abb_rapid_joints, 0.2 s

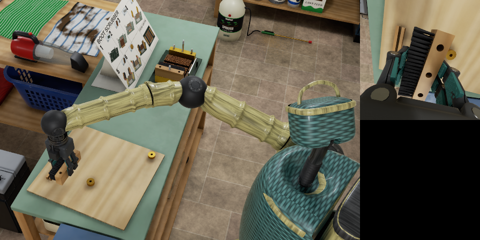R joints 107 -15 82 53 110 90 138, 765 378 105, 1 -1 -100, -95 -31 -1, 51. Torso joints 491. Camera -99 867 1417, 40 -53 -75, -76 -65 5
MoveAbsJ [107.3,-15.3,82.1,52.5,110.1,90.5,138.5], vmax, fine, tool0;
g_MoveTo 51.4;
Set_torso [491.0];

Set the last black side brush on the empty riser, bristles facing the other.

MoveAbsJ [107.1,-10.9,83.2,57.1,109.3,91.1,134.4], vmax, fine, tool0;
g_MoveTo 41.7;
